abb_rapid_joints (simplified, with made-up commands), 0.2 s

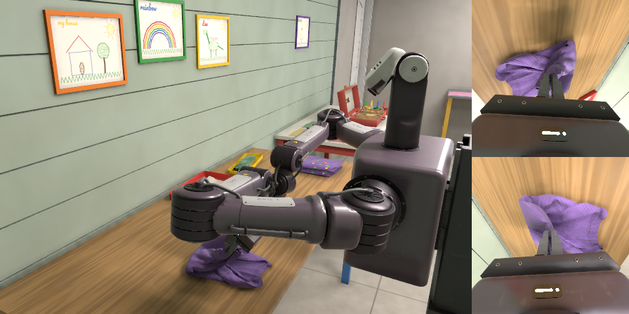R joints 98 35 -103 121 -67 -28 81, 478 -53 889, 50 15 -85, -86 0 -51, 4. L joints 96 37 -101 124 -69 -30 81, 468 62 889, 50 -16 -85, 86 1 51, 5. Torso joints 661. Base. Camera -55 885 1486, 49 -81 -31, -85 -52 0
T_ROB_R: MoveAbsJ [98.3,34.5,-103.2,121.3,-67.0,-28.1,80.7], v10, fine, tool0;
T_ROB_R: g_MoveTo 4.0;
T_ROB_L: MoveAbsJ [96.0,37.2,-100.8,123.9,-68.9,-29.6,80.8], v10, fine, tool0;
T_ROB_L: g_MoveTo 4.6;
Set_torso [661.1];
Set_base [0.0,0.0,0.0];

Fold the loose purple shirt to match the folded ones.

T_ROB_R: MoveAbsJ [96.2,35.4,-105.6,124.6,-65.0,-35.2,80.8], v150, fine, tool0;
T_ROB_R: g_MoveTo 0.0;
T_ROB_L: MoveAbsJ [93.7,36.4,-103.1,126.6,-67.8,-37.1,82.8], v150, fine, tool0;
T_ROB_L: g_MoveTo 0.0;
Set_base [0.2,0.0,0.0];
